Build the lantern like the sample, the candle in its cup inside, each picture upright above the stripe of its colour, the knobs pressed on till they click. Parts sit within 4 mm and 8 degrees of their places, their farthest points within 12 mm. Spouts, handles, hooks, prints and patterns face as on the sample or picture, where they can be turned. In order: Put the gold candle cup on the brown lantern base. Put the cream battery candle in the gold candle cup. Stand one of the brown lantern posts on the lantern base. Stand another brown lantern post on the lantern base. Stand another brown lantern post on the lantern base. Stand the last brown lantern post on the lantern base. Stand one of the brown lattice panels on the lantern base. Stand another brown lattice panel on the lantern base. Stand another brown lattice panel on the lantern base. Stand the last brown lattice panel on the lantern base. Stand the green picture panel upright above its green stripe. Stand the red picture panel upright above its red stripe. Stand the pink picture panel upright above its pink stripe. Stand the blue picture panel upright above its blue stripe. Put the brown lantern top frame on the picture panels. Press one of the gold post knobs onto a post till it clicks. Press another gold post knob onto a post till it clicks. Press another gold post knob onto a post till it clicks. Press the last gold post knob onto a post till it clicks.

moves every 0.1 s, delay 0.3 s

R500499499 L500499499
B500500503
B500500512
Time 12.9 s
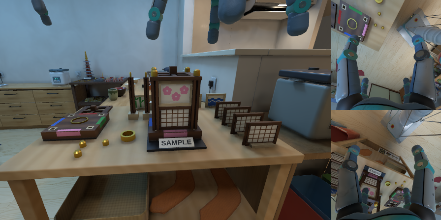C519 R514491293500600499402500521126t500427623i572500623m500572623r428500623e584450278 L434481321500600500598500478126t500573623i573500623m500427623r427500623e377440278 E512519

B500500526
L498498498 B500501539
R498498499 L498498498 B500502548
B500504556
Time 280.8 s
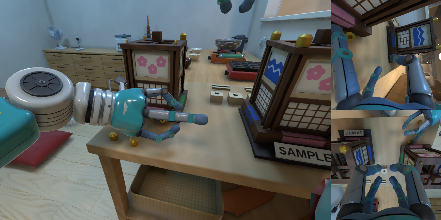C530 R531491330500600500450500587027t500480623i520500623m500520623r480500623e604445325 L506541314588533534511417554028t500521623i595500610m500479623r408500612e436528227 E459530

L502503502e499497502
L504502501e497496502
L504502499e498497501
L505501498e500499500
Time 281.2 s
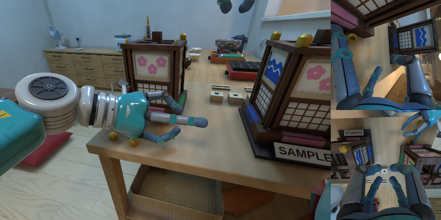C530 R531491330500600500450500587027t500480623i520500623m500520623r480500623e604445325 L507543315588533534511417554028t500521623i595500610m500479623r408500612e438528228 E459530

L506499498
L506498498
L506499498
L506499498
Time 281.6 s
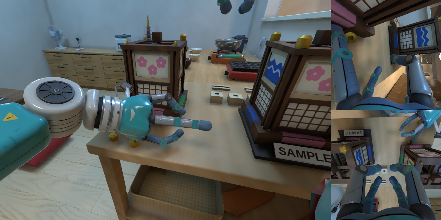C530 R531491330500600500450500587027t500480623i520500623m500520623r480500623e604445325 L509544315588533534511417554028t500521623i595500610m500479623r408500612e437527229 E459530

L506499498
L506499498e498499501
L506499498e497497502
L505499499e497497502
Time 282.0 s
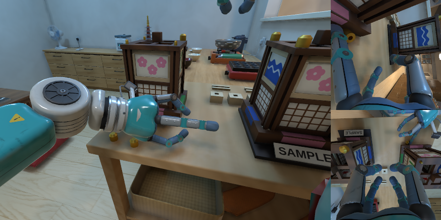C530 R531491330500600500450500587027t500480623i520500623m500520623r480500623e604445325 L511544314588533534511416554028t500521623i595500610m500479623r408500612e438527229 E459530

L506498498
L506499498
L506499498
L506499498
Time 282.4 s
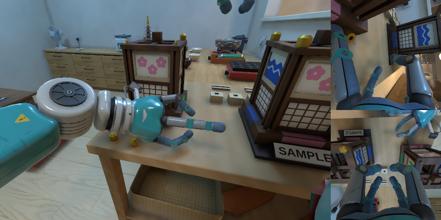C530 R531491330500600500450500587027t500480623i520500623m500520623r480500623e604445325 L514544314588533534511416554028t500521623i595500610m500479623r408500612e437526230 E459530

L506499498e498497502
L506499498i502500498e497496503
L505499499e498496502
L506498498500499500500
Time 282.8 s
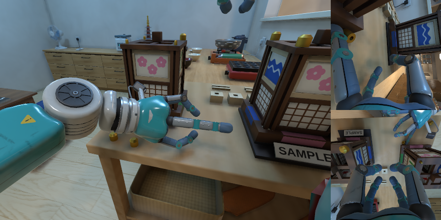C530 R531491330500600500450500587027t500480623i520500623m500520623r480500623e604445325 L516544313588533534511416554028t500521623i595500610m500479623r408500612e438526230 E459530

L506499498
L506499498
L506499498
L506499498
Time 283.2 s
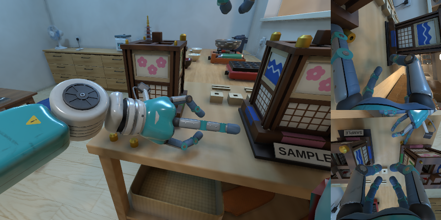C530 R531491330500600500450500587027t500480623i520500623m500520623r480500623e604445325 L518544313588533534511416554028t500521623i595500609m500479623r408500612e437525231 E459530

L506499498
L506499497e498496503
L505499497e496495504
L504498498e497496503
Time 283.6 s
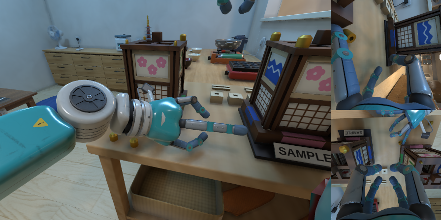C530 R531491330500600500450500587027t500480623i520500623m500520623r480500623e604445325 L521544312588533534511416554028t500521623i595500609m500479623r408500612e438525231 E459530

L505498498
L505499497
L505499496
L505499496
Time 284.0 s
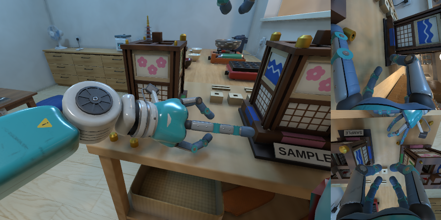C530 R531491330500600500450500587027t500480623i520500623m500520623r480500623e604445325 L523544311588533534511416554028t500521623i595500610m500479623r408500612e437523232 E459530

L504499497
L504499497
L504499496
L504499496
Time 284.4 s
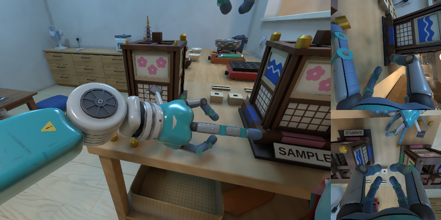C530 R531491330500600500450500587027t500480623i520500623m500520623r480500623e604445325 L525544310588533534511416554028t500521623i595500610m500479623r408500612e437524232 E459530

L503499498
hold
hold
hold
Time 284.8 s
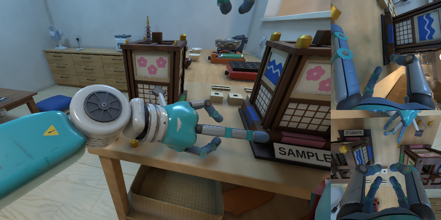C530 R531491330500600500450500587027t500480623i520500623m500520623r480500623e604445325 L527544309588533534511416554028t500521623i595500610m500479623r408500612e437524232 E459530

R500496499 L500496500
R500490499e500495501 L500490500e497487503
R501482500e500489502 L500482499e496476503
R501476500e500484502 L500476499e496471503
R500472499e499484503 L500473499e496471504
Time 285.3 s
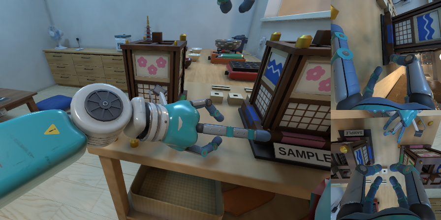C530 R531491330500600500450500587027t500480623i520500623m500520623r480500623e604445325 L527543309588533534511416554028t500521623i595500610m500479623r408500612e437524232 E459530

R500473499e498485503 L500473500e496472503
R500478500e499486503 L500477500e499475502
R501480500e499486503 L500479499e500477501
R500482499e499486502 L500482499e500478500
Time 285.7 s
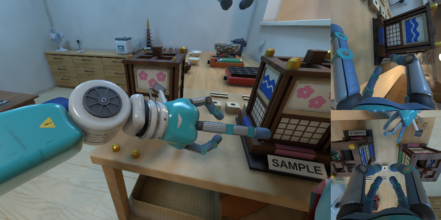C530 R531489330499600500450500587027t500480623i520500623m500520623r480500623e604448326 L527542309588533534511416554028t500521623i595500610m500479623r408500612e435522234 E459530

R500487499e499488502 L500487499e502481500
Re499496502
hold
hold
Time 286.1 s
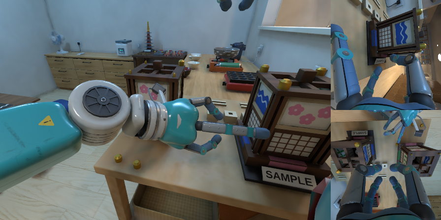C530 R531491330499600500450500587027t500480623i520500623m500520623r480500623e603451327 L526543309588533534511416554028t500521623i595500610m500479623r408500612e434520234 E459530

R500497500
hold
Rt500494500i506500500m500506500r494500500
Rt500486500i514500500m500514500r486500500 L497498499502501502500
